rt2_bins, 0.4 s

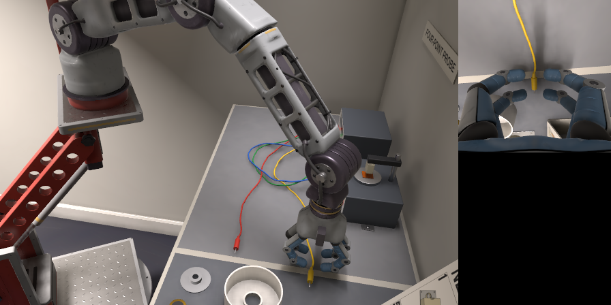R 533 -597 33, 0 0 -100, 82 -58 0, 26, tips 19 -21 131, 18 21 131, -18 21 131, -18 -21 131. Base. Camera 172 -1034 675, 30 77 -56, 94 -35 1

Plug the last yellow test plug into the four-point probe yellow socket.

0 128 128 105 128 128 128 203 128 128 128 128 128 128 128 128 128 128 128 128 128 128 128
